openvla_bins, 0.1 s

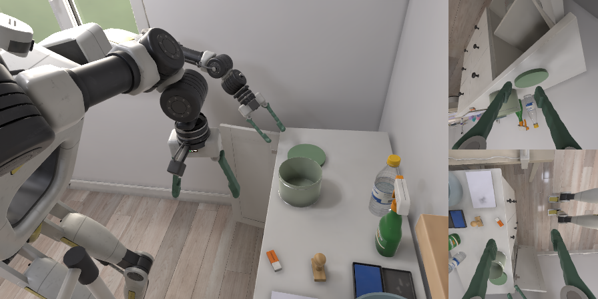R -42 92 740, 11 76 64, -99 2 16, 124. L 192 -60 1234, 62 78 0, 78 -62 2, 53. Camera 1644, -11 -76 -64

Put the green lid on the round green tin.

128 128 128 130 139 138 255 142 131 120 129 140 123 96
